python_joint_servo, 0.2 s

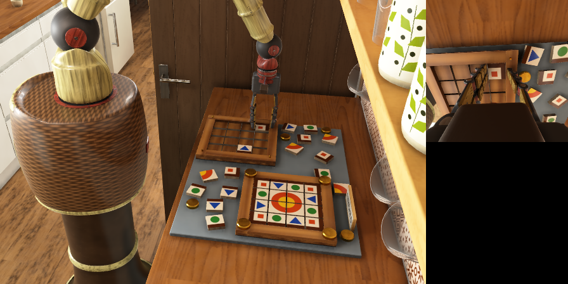R joints -15 30 38 83 0 29 -64, 592 149 56, 0 0 -100, 98 -18 0, 52. Torso joints 417. Base. Camera 385 -1160 843, 2 83 -55, 100 -2 0
arm.servo_j([-0.260, 0.531, 0.656, 1.440, -0.005, 0.512, -1.125])
arm.gripper.move(0.052)
torso.move(0.417)
base.move(0.000, 0.000, 0.000)

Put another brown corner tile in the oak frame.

arm.servo_j([-0.260, 0.523, 0.654, 1.444, -0.005, 0.517, -1.125])
arm.gripper.move(0.060)
